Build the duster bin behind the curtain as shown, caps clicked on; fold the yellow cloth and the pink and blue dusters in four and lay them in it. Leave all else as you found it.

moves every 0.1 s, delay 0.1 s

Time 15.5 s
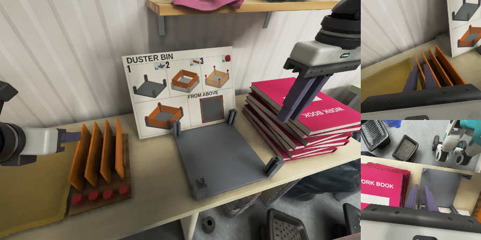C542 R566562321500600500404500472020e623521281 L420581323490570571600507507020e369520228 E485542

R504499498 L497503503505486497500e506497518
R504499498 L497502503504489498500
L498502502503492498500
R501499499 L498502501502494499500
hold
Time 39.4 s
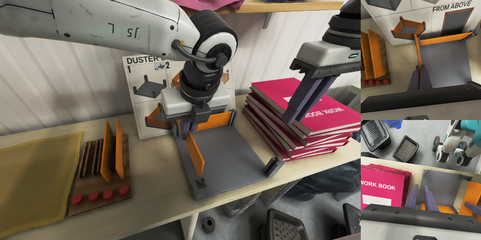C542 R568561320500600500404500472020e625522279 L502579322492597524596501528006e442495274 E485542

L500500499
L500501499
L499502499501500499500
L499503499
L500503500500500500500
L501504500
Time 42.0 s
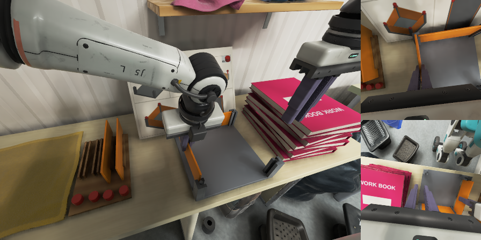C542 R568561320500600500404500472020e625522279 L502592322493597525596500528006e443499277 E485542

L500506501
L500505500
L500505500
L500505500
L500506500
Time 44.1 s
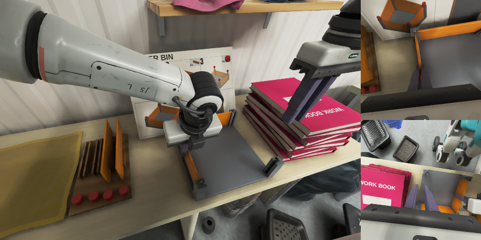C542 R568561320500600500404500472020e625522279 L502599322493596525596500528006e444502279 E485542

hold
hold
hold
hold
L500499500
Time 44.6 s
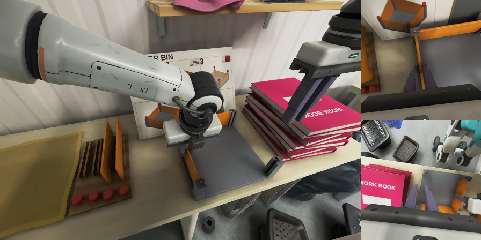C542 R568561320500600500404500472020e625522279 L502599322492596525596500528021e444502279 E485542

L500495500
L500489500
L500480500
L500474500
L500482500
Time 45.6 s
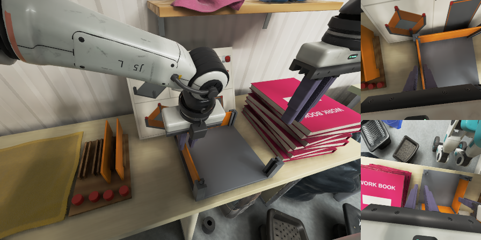C542 R568562320500600500404500472020e624525281 L502590322492596525596500528021e443499277 E485542

R499501500500501500500e498507505 L498491500
R495500500500503500500 L494474500
R491501499499506500500 L484467499
R487501499499510500500 L468476498
R483501499499513501500 L457488498499500500500
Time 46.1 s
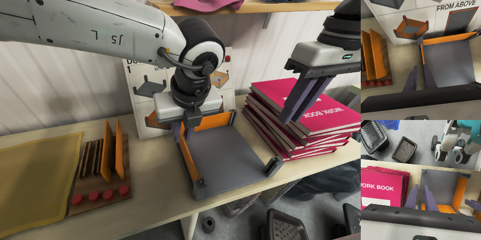C542 R565562320500600500402499479020e623527284 L497579322493596525596500528021e439495274 E485542

R479502499499515501500 L454493498
R478503499498517501500 L454494498
R477503499498517501500 L454494497
R476502499499518501500 L454494498
R476502499499518501500 L454494498
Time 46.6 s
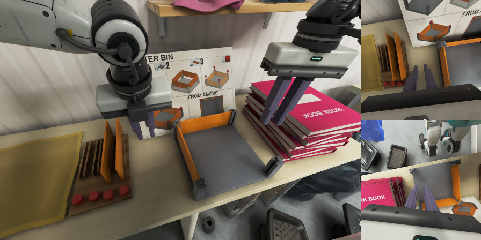C542 R554563319498600497400498509020e618525290 L472575320493597525596500528021e417492267 E485542

R476503499498518501500 L454494497e466500478
R476503499498518501500 L453494497e467501476
R476502499499517502500 L454494498e468504477
R477502500499517502500 L454494498e470507477
R477502500498518501500e488492509 L454495499e472508476
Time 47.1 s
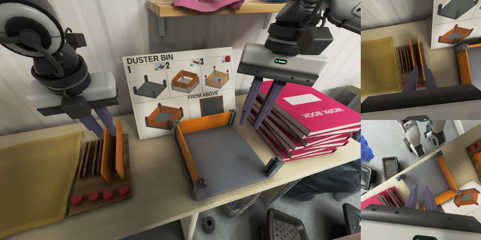C542 R540564319495600496409497541020e611522296 L447572319493597525596500528021e397493255 E485542

R476502500498518501500e487491509 L454497499
R476502499499517501500 L453498500
R476503499499517501500 L453500501
R476503499498518501500 L454501501
R477502500498518502500 L454500501
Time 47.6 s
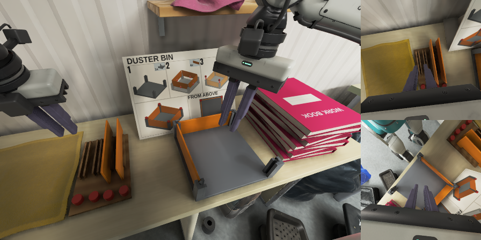C542 R527566318492600495428498569020e604518302 L421571319493597525596500528021e383499242 E485542

R477502500499518502500 L454500501
R476502499499518501500 L453500501
R476502499498517501500 L453500500e489510483
R476502500498517501500 L454500501e491509485
R476503500499518501500 L457500501e493508488
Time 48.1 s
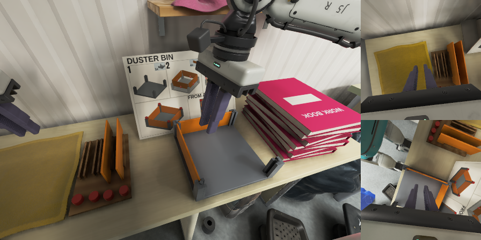C542 R514567318489599495455499589020e595516306 L396571319493597524596500528021e375507233 E485542

R475503501500518502500 L462500501
R475503502500517503500e486493504 L470499501
R474504503501517503500 L479500500
R473505503502517504500 L486501500
R473505503502517504500
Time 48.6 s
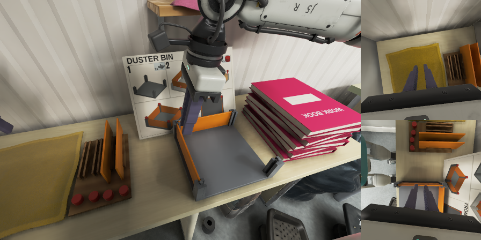C542 R500569319484599500487498599020e586512310 L379571319493597524596500528021e372510228 E485542

R474505504502518504500
R473504504502518503500
R473504504502517503500
R473504504502517504500
R474505504502517504500
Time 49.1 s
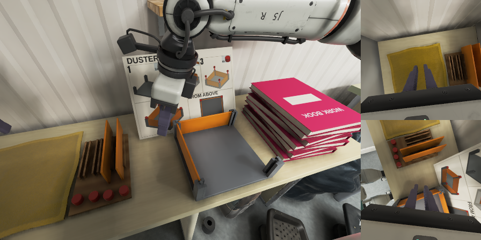C542 R486572321480597509520495598020e576510312 L378571319492597524596500528021e372510228 E485542

R473504504502517504500e477491500 L500499500
R473504504502518504500
R474504504502518504500
R474505504502517503500
R474504504502517503500
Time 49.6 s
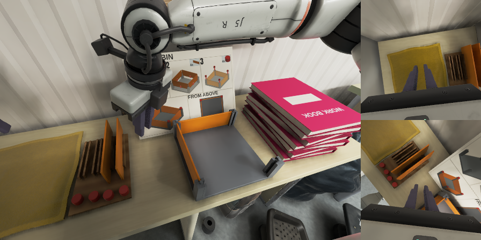C542 R471574323478596520552494585020e562506312 L378571319492597524596500528021e372510228 E485542

R474504504502517504500
R474504504502517504500
R474505503502518504500
R474505504502518504500
R475504504502517503500
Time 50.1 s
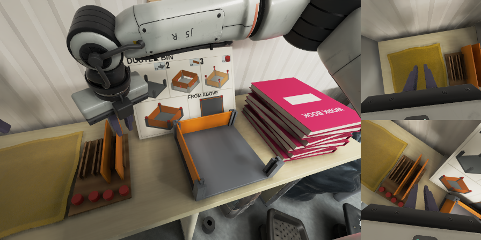C542 R457576325480593530577496564020e546504310 L378571319492597524596501528021e372510228 E485542

R475504504502517503500
R474505503503517504500
R474506503503517504500
R477511504502514503500
R481519505501509502500
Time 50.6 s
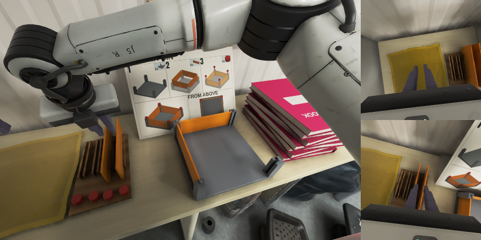C542 R443579327486591539593499536020e528505305 L378571319492597524596501528021e372510228 E485542

R487524505500504501500
R492521504500501501500
R495514503
R498506501
hold
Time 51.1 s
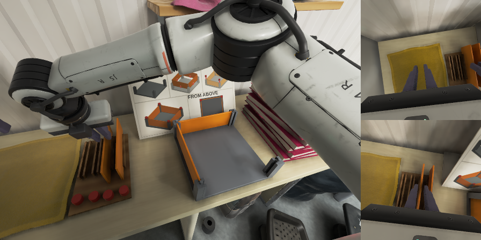C542 R437589329487591540595500530020e519512304 L378571319492597524596500528021e372510228 E485542

hold
hold
R500502500
R500504500
R500506500
R500506500
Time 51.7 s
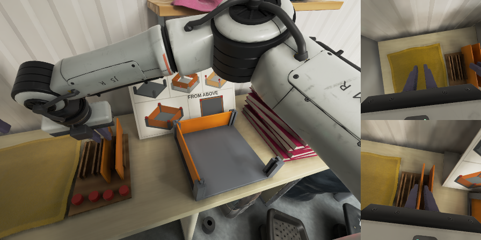C542 R437590329487591540595500530020e519513304 L378571319492597524596500528021e372510228 E485542

R500506500
R500506500
R500506499
R500506499
R499506500
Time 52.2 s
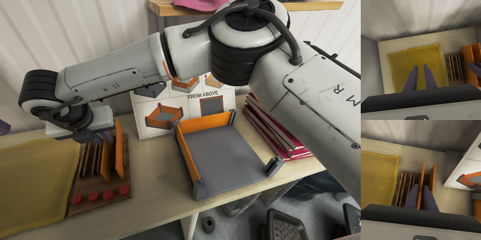C542 R437593329487591540595500530020e519514304 L378571319492597524596500528021e372510228 E485542

R499505500
R500505500
R500506500
R500506500
R500505500
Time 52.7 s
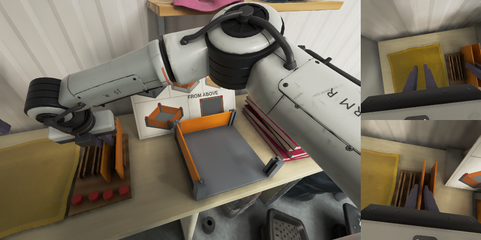C542 R437597329487591540595500530020e518516304 L378571319492597524596500528021e372510228 E485542

R500505500501500500500
R500506500
R500506499
hold
hold
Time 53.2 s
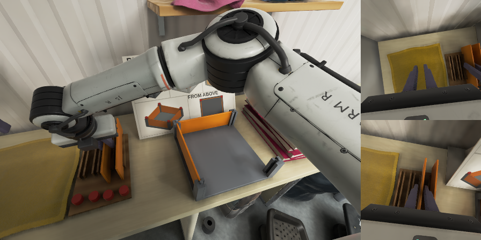C542 R437600329487590541595500530020e517517304 L378571319492597524596500528021e372510228 E485542

hold
R500499501500500500480
hold
R500500500
hold
hold
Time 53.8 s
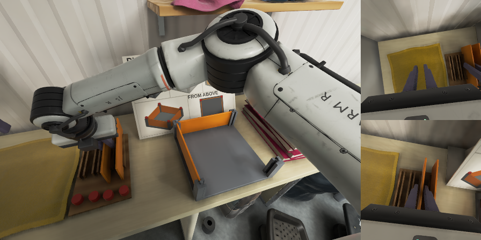C542 R437600329487590541595500530020e517517304 L378571319492597524596500528021e372510228 E485542

hold
hold
hold
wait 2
R500493500
R500485500
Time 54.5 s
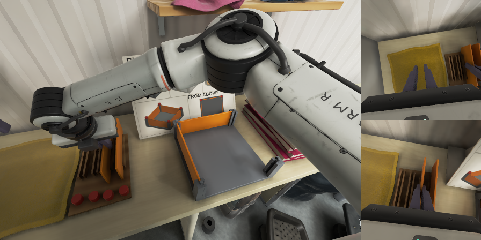C542 R437600329487590541595500530005e517517304 L378571319492597524596500528021e372510228 E485542

R500476500
R500469500499500500500
R501459500
R504456499500498500500
R516467495500492500500e524477503
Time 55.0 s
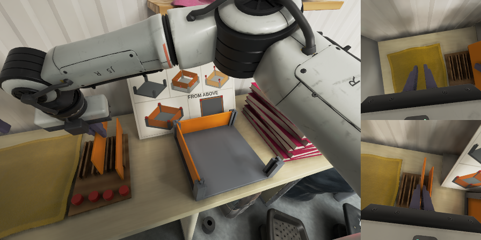C542 R437583328487591540595500530005e520511303 L378571319492597524596500528021e372510228 E485542

R528482491500486500500
R533491490500484500500
R534495489499483499500
R534497489499482499500
R534498489499482500500
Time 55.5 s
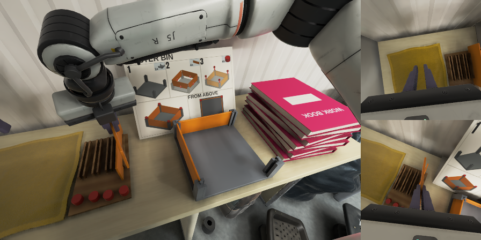C542 R453575324476591535583500555005e540502308 L378571319493597524596500528021e372510228 E485542

R534498489500483499500
R534498489500483499500
R535497489499483499500
R536499489499483500500
R537500488499483500500
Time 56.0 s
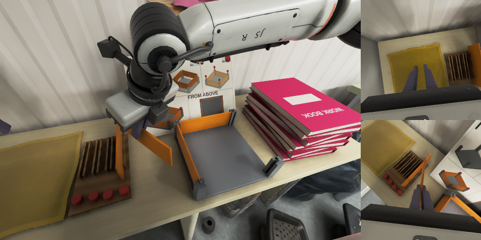C542 R472573318466591526561500579005e566504311 L378571319493597524596500528021e372510228 E485542

R538500488500482499500e548511492
R539501489500482499500e547512488
R539501489500483499500
R538501489499483499500
R538501489499483499500
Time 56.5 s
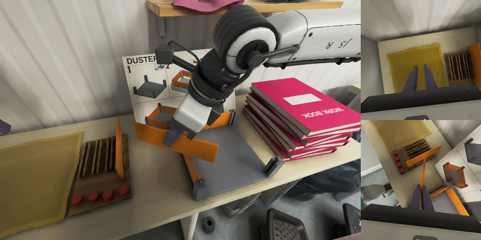C542 R493573311460590514531500595005e593511306 L378571319493597524596500528021e372510228 E485542

R539500489500482500500
R539500489500482500500
R539501489500483499500
R539501489500483499500
R540500489500482499500
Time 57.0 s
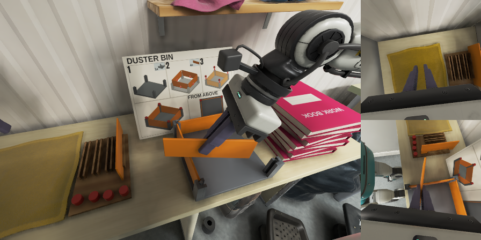C542 R514574305457590500499500600005e614523293 L378571319493597524596500528021e372510228 E485542

R539501489499482499500
R535505490499486499500
R529508491500489499500
R520510493
R512511494500498499500
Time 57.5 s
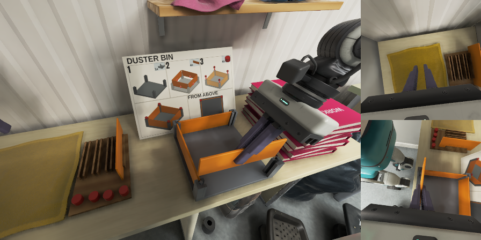C542 R533576300459591489473500596005e626531279 L378571319493597524596500528021e372510228 E485542

R506507497
R502502500
hold
hold
hold
R500501501500499501500
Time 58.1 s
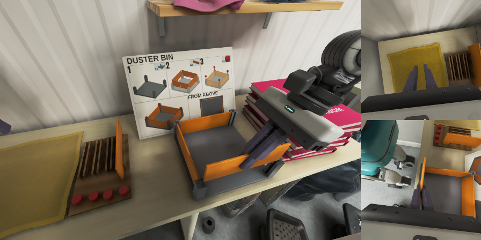C542 R535579299460591488472500596005e628533275 L378571319492597524596500528021e372510228 E485542

R501502501
R501502501
R500503500
R500504500
R500504500
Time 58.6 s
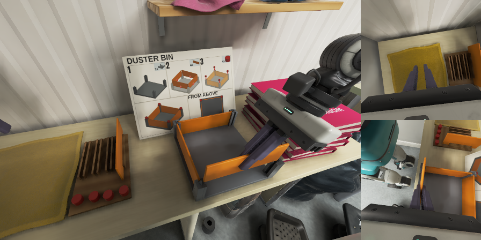C542 R535580299459590488472500596005e629534275 L378571319492597524596500528021e372510228 E485542

R500505500
R500505500
R500505500
R500505500
R500506500
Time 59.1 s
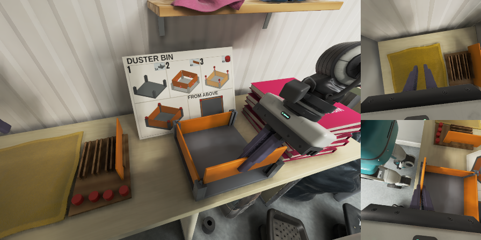C542 R535583299459590488472500596005e629534274 L378571319492597524596500528021e372510228 E485542

R500506500
R500505500
R500505500
R500505500
R500505500
